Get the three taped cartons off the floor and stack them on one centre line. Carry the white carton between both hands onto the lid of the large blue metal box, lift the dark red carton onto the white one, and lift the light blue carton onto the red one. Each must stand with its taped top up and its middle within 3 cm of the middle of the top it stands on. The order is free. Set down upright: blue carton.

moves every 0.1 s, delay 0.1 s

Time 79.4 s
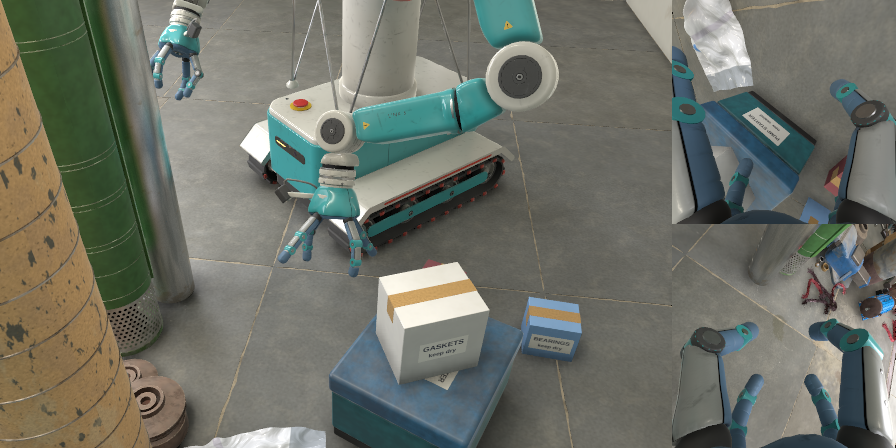C538 R414629532479574436405500531066t500460623i539500623m500540623r460500623e419581638 L498661438491587451433531567107t500562624i596500609m500441624r405500609e565586449

L538495528508488510500e550497553
L542498527507489510500r498500498e549491559
L545501526507489510500r498500498e545485562
L546505525506490509500r498500498e537480563
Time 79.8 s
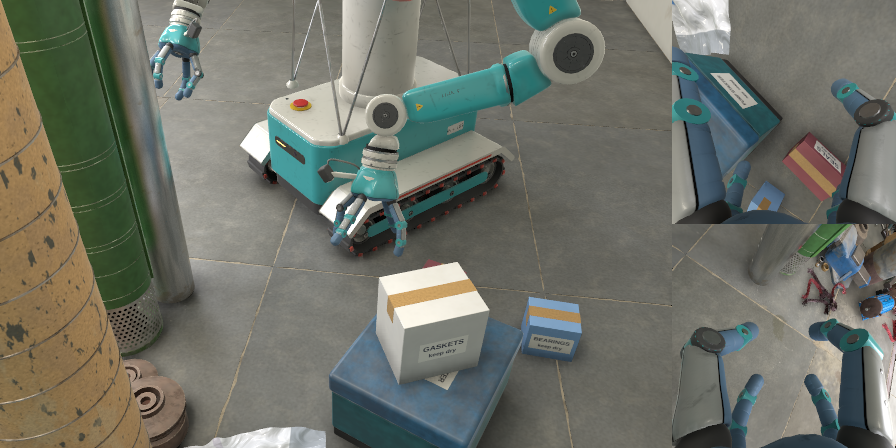C538 R414629532479574436405500531066t500460623i539500623m500540623r460500623e419581638 L515660450485590460418512556111t500563623i595500610m500438623r407500611e587584472

L546513521505493506500r498500498e527480556
L545521517503495504500r498500498e517483547
L543528513502497503500r498500498e509489534
L538532509r498500498e502495519
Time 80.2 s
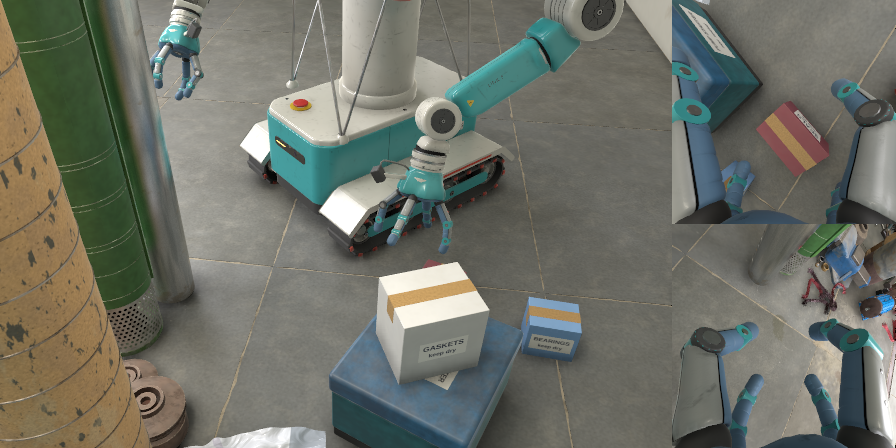C538 R414629532479574436405500531066t500460623i539500623m500540623r460500623e419581638 L535667458481591464412501548111t500563623i595500610m500438623r409500613e599576496

L530536503e494504509
L521536499e486513508
L509532495
L500524494
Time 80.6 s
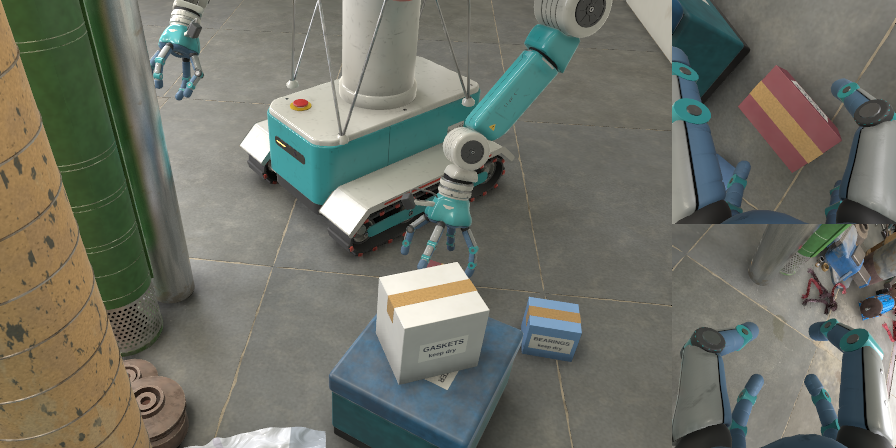C538 R414629532479574436405500531066t500460623i539500623m500540623r460500623e419581638 L547683459481591464412500547111t500563623i595500610m500438623r410500614e597577502

L498512496
hold
hold
Lt500499500r494500495
L500500500t500495500m500504500
